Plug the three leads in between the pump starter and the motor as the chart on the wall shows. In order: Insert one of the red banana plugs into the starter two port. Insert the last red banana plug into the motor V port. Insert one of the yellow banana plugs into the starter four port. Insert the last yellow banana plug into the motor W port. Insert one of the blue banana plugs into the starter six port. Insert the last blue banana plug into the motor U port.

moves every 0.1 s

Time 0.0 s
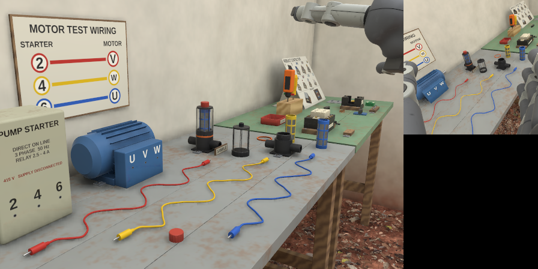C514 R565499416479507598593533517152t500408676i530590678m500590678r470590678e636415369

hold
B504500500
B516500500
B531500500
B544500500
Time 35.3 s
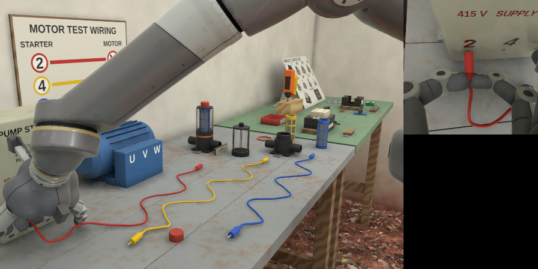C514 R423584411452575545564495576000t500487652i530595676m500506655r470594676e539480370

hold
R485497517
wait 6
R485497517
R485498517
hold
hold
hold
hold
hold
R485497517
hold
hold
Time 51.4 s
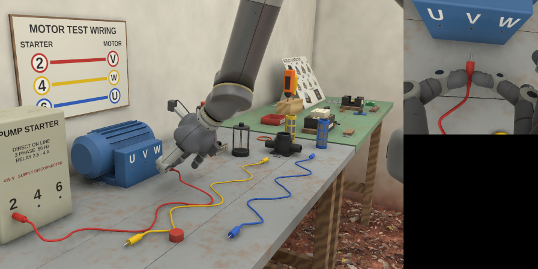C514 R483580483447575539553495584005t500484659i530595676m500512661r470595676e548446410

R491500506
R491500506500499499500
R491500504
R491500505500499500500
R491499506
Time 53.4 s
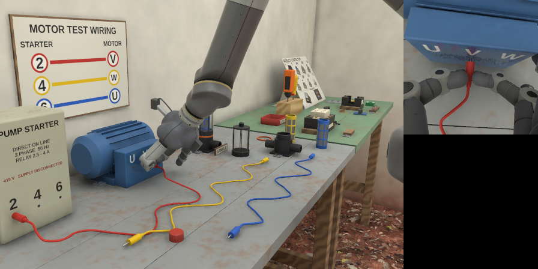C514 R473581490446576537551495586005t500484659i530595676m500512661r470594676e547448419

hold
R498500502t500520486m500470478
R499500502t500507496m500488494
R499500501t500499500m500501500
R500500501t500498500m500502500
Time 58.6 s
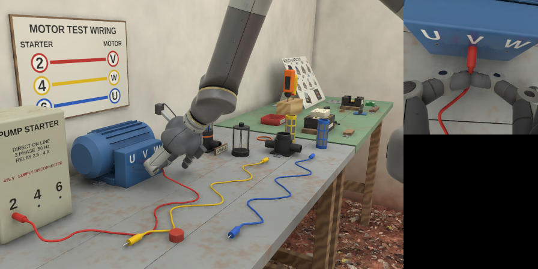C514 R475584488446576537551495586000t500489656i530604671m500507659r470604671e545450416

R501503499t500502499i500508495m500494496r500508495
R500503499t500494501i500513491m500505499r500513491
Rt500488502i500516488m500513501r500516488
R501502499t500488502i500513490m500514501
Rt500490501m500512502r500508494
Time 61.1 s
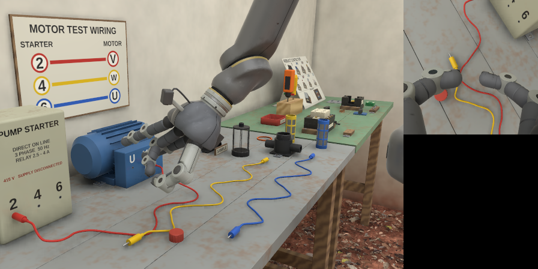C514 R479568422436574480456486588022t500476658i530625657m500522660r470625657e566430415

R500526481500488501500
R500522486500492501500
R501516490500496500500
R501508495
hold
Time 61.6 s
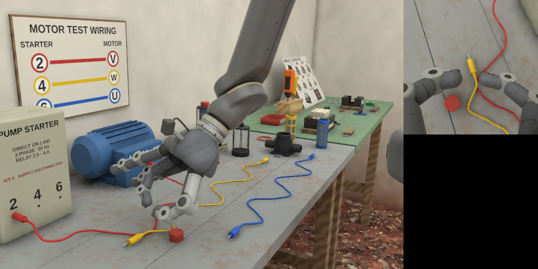C514 R479578414439574472444485582022t500476658i530625657m500522660r470625657e557437414

R500500500
hold
R499501500
R495507500500499500500
R489514499
R486519499501499501500
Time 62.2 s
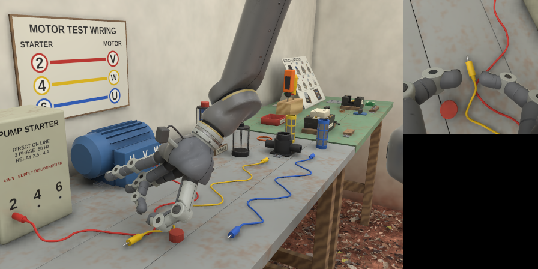C514 R476582414439574471444485581022t500476658i530625657m500522660r470625657e554440415

R486520499501498501500
R490519498
R494516499e487515497
R498512500
R500509499
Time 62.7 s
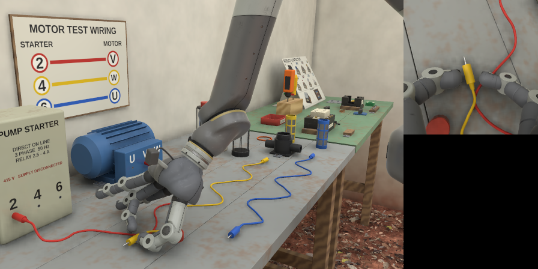C514 R472591413439573470442484580022t500476658i530625657m500522660r470625657e546449414

hold
hold
Rt500503501m500496500
Rm500495500
Rt500503501m500495500
R499502501t500503501m500495500
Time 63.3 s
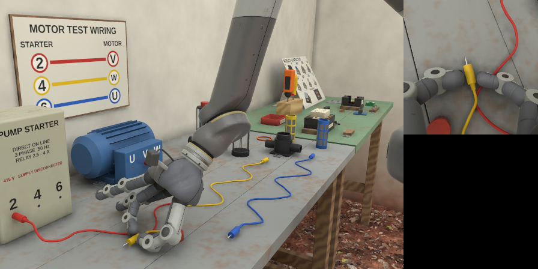C514 R472591413439573470442484580015t500479657i530625657m500518660r470625657e546449414

Rt500503501m500495500
Rt500503501m500495500
Rt500503500m500495500
Rt500499500m500499500
Rt500504497i500497503m500491495r500498502
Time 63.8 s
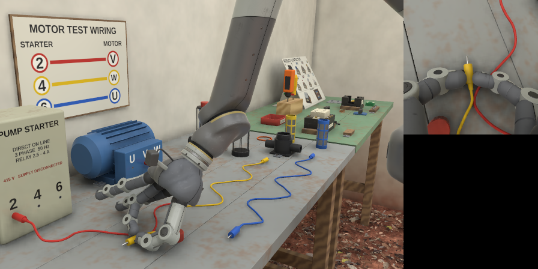C514 R472591413439573470442484580007t500482658i530625657m500512660r470625657e546449414

Rt500510494i500493506m500483489r500494505
Rt500515491i500493506m500477484r500492507
Ri500492506r500492506
Rt500516491i500492506m500476484r500492506
R500498500i500492506r500492506
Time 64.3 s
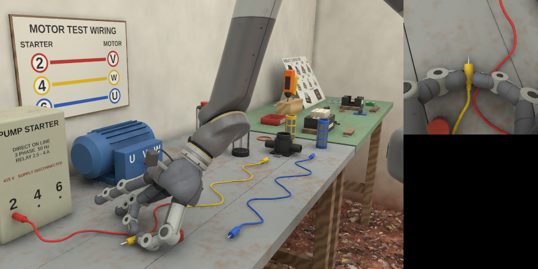C514 R472591413439573470442484580006t500482658i530615665m500511659r470616664e546449414

R500493500i500492505r500492505
R501488500t500517490i500492505r500492505
R501485500t500514492i500492505m500480488r500492505
R500490500t500510494i500492505m500485492r500492505
Rt500508495i500492505m500489494r500492505
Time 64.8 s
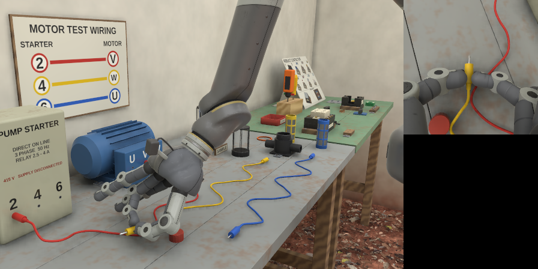C514 R472586413439573471442484580005t500483658i530604673m500511660r470604672e549445415

Ri500495503r500494503
Ri500498501
R500499500t500509494i500501499m500486492
R497493500499504500500t500511493m500483490r500498500
R494486500498508500500t500512492i500500499m500482489r500498501
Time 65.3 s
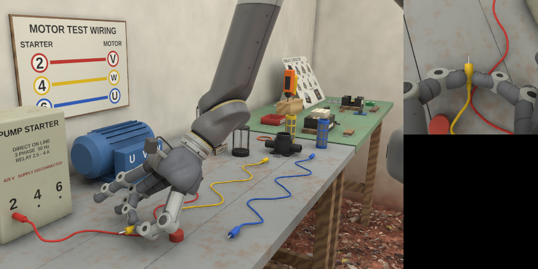C514 R471585413438573472444485582005t500483658i530599675m500511660r470598675e550444414

R492486500497512499500t500514491i500498500m500479487r500497501e509491489
R489488500497516499500i500497501e507493485
R486491500497518499500t500517489i500496502m500476484e505495485
R486492500496518500500t500519488m500472481
R486493500496518500500t500521485m500469477
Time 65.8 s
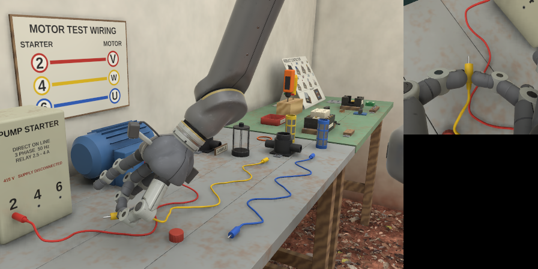C514 R465579414433573486470491595005t500483659i530595676m500511660r470595676e553441408

R485493501496518500500t500523483m500466473
R485494500497518499500t500525481m500464470
R485495500497518499500
R484496500496518500500
R483497500496518500500
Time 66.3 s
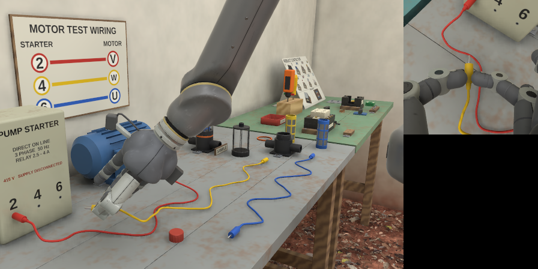C514 R456576415432573503504500600005t500483659i530594677m500511661r470595676e554442398

R483498501497518499500
R484498501497518499500
R483499500497518500500
R483501500497518500500
R483502500497518499500
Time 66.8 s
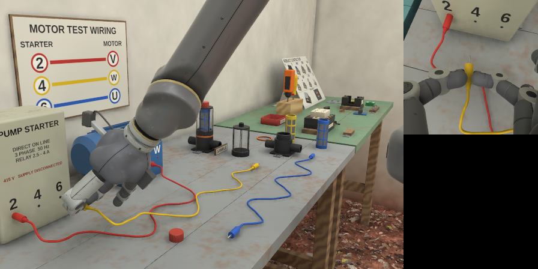C514 R447576416437575520538507592004t500483659i530594677m500511661r470595676e552449382

R483502501497518499500
R483505502497514500500
R483508502498510500500
R486510505500505500500
R490510505t500524482m500467474r500499500
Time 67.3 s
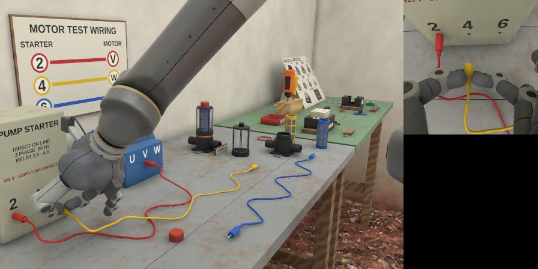C514 R438579417444577531558510581004t500483659i530594677m500511661r470595676e548461371

R495506504t500521484i500497501m500471478r500497501
Rt500518487i500494502m500475483r500493503
R501500500t500515489m500480487
Rt500513490i500498501m500482489r500498501
Ri500502499r500502499
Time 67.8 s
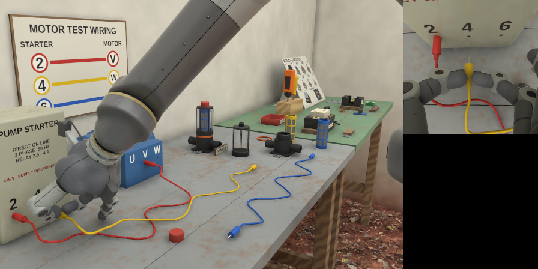C514 R437581418443577531558510581005t500483659i530589678m500511661r470589679e546463371

R497500502i500504499r500504498
R494500504
R492500505500499500500t500513491i500503499m500481488r500503499
R492499505
R492499506499499501500
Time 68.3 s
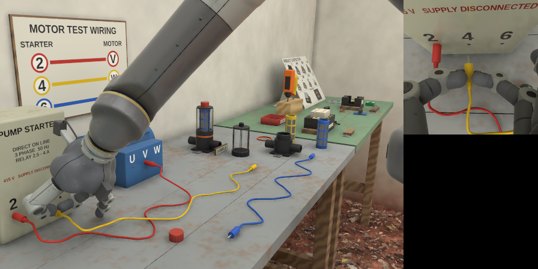C514 R434581420443576531557510581005t500483659i530594677m500511661r470593677e544464374

R492500505
R494499504
R496500502
R496500502
R496500503
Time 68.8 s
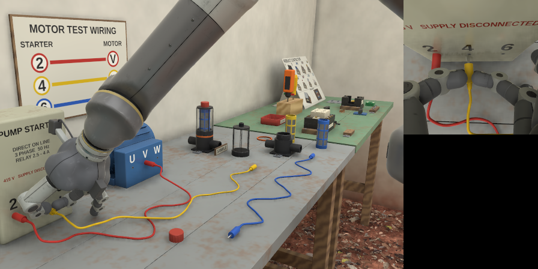C514 R430581422442576530557511582005t500483659i530594677m500511661r470594677e542465377

R497499502
R499499501
R498499502t500514491m500479486r500501500
Rt500516489m500475483
R497500502t500519487m500472479
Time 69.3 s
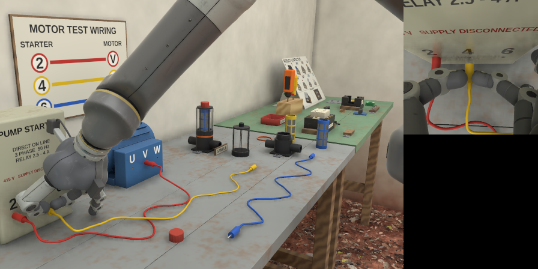C514 R430581423443576529557511582005t500483658i530594677m500511662r470595677e542465378

R497500503t500521485m500469476
R496499504t500523483m500466472
R496499504t500525481m500463468
R496499504
hold
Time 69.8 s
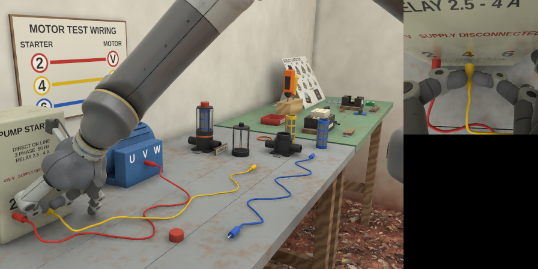C514 R429581423443576529556511582005t500484658i530594677m500512661r470595677e541466379

hold
hold
hold
R497499503
R496499503
hold
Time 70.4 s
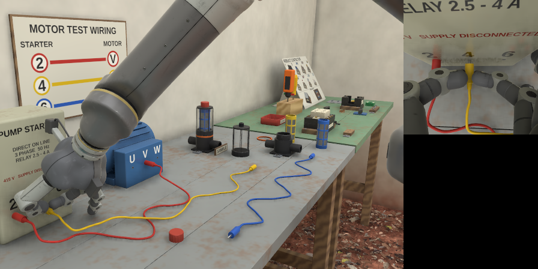C514 R429581423443577529556511582005t500484658i530594677m500512661r470595677e541466379

R496499504
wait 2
R497499503t500513492m500478486
R498499503t500500499m500499500
R499500502t500498500m500501500
Rt500497500m500503500
R501500500t500496500m500505500
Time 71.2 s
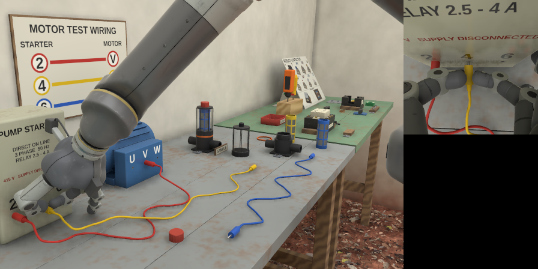C514 R428581424442576530557511582008t500482658i530594677m500513662r470595677e541466379

R503500498t500494500i500509496m500508500r500508496
R508501494t500497500i500517491m500506499r500517491
R512504491t500506500i500529481m500493499r500529481
R510507493t500507500m500493499
R503508498
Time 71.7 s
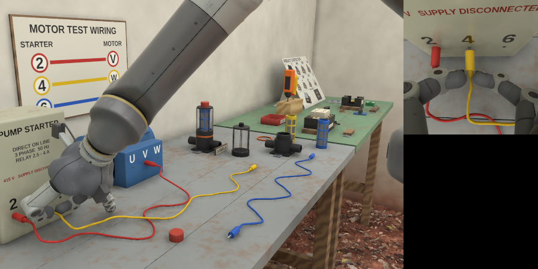C514 R432583421442576530557511582006t500483658i530622660m500512661r470622660e543465376

R500506500t500505500m500494499
R499502500t500502498i500501499m500493496r500501499
R499500500t500508494i500497503m500484490r500496503
R499500501t500511492i500492507m500480487r500493506
Rt500512493r500492506
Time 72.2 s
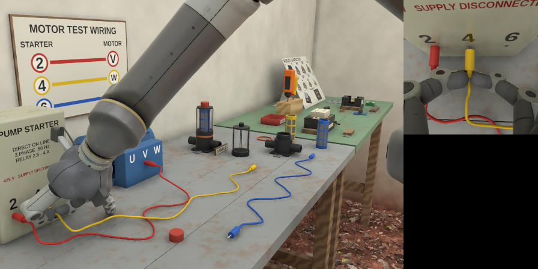C514 R432584420442576529556511582000t500485657i530620661m500508659r470620661e542466376

Rt500514492i500492506m500478486r500492506
Rt500516490i500491506m500475483r500492506
Rt500518488i500493505m500472479r500492505
Rt500521486i500492505m500469476r500492505
R499500501500500500500t500523484i500492505m500466472r500492505
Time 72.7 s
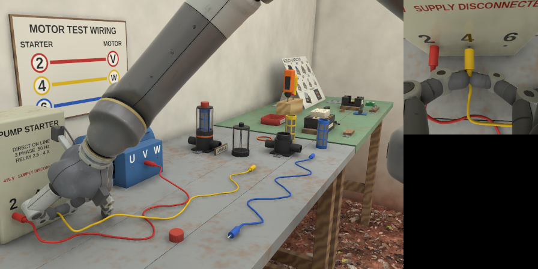C514 R432584421443576530556510582000t500488656i530608670m500505657r470610668e542466375

R497500502m500467473r500492505
R494500504t500521486i500494503m500469476r500492505
R492499506i500495502r500492505
R490499507i500496502r500492505
R488499509i500495502r500492505
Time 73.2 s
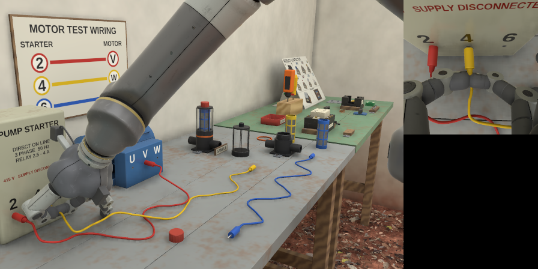C514 R432584421444577530557509582000t500489655i530599674m500505656r470608670e542467375

R486499510i500495502
R485498511r500492505
R485498513
R485498513r500493504
R484498513
hold
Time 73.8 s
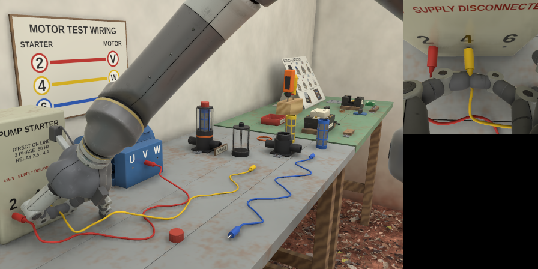C514 R432584421444577531557509582000t500489655i530595676m500505655r470607670e542468375

hold
hold
hold
R483497514
R482497513
R482496513
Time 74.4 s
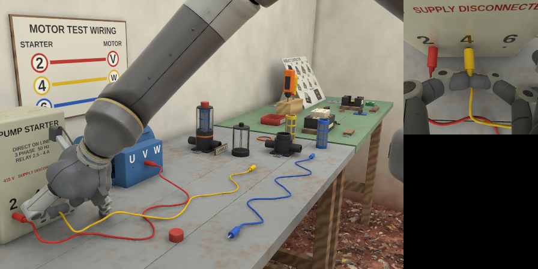C514 R432584421444577531557509582000t500489654i530595676m500505655r470607670e542468375

R481496513
R481495513
R481495513
R480494512
hold
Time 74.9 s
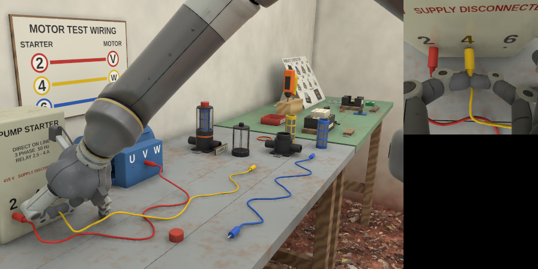C514 R432584421444577531557509582000t500489654i530595676m500505655r470607670e542468375

R480494511
hold
R480494512
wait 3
R480494511
hold
R479495511
hold
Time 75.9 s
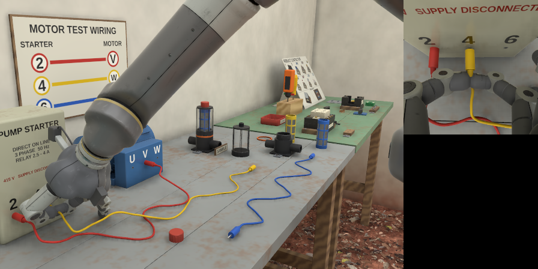C514 R431584421444577531557509582000t500489654i530595676m500506655r470607670e542468375

hold
R480495510
R479495510
hold
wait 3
R480496510499499501500
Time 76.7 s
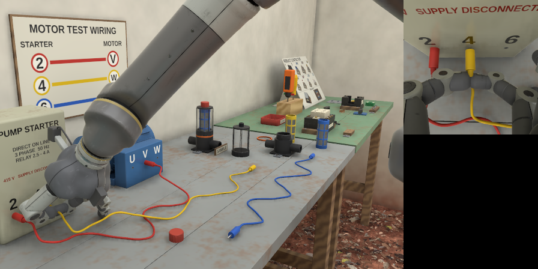C514 R431584421444577531557509582000t500489654i530595676m500506655r470607670e542469374

R480496511500498501500
R481496511500497500500
R482497512500497500500
R482497512501497500500
R486496512501498499500
